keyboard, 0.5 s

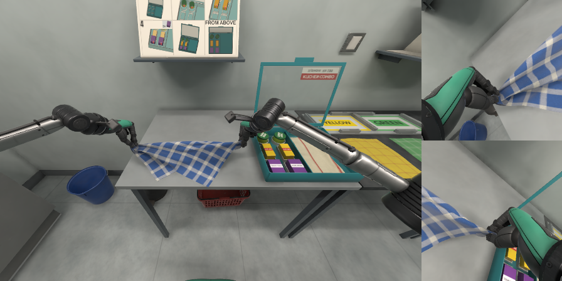R 132 387 426, -5 100 -3, -1 3 100, 0, tips 14 42 124, 24 50 125, 4 48 125, -10 43 56, -22 42 51. L -315 383 426, 5 100 6, -22 7 -97, 0, tips 15 -36 126, 24 -47 125, 5 -49 127, -10 -43 56, -22 -42 51. Base. Head 0 33. Camera 490, 0 66 76, 100 0 0

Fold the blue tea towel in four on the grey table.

R> a1 f43 w77 i1 l1 L> a1 f44 w77 i4 q9 l1
